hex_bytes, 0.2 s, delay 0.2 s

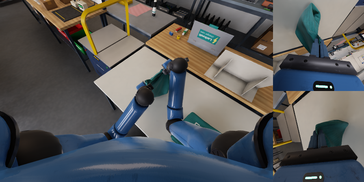R 202 551 492, -1 80 60, 63 47 -62, 7. L 53 551 342, 9 75 66, -63 -47 62, 7. Base. Head 0 60. Camera 846, 0 86 50, 100 0 0

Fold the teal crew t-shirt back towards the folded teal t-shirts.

800800800800800800FA0800800800800800800F23804804801800800
